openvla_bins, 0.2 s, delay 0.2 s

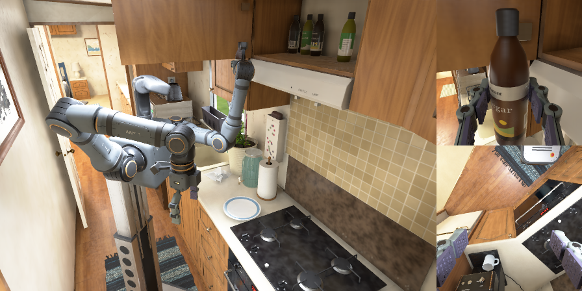R -96 192 782, 1 91 42, 34 -40 85, 106. L 102 -380 1218, 0 -43 90, 100 -1 -1, 48. Camera 1037, -1 -91 -42

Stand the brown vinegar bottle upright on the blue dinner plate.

128 128 128 128 128 128 255 130 158 149 128 124 126 94
